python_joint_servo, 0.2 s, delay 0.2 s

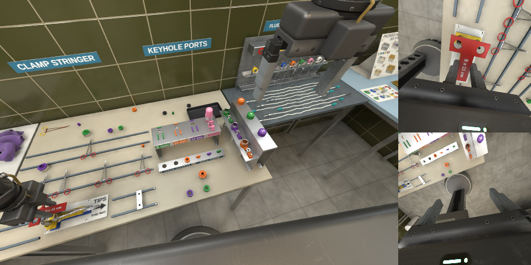R joints 145 34 -89 129 -84 55 -172, 327 -205 523, 0 0 -100, 0 -100 0, 110. L joints 76 82 -97 126 -74 -14 49, 314 480 113, 0 0 -100, 99 13 0, 27. Torso joints 826. Base. Camera 124 -10 695, 61 -9 -79, -14 -99 0
right.servo_j([2.531, 0.600, -1.553, 2.246, -1.473, 0.965, -3.006])
right.gripper.move(0.110)
left.servo_j([1.330, 1.429, -1.701, 2.191, -1.287, -0.239, 0.861])
left.gripper.move(0.027)
torso.move(0.826)
base.move(0.000, 0.000, 0.000)

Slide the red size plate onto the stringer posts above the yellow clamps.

right.servo_j([2.530, 0.599, -1.553, 2.245, -1.473, 0.965, -3.007])
left.servo_j([1.269, 1.409, -1.725, 2.143, -1.209, -0.280, 0.818])
left.gripper.move(0.022)
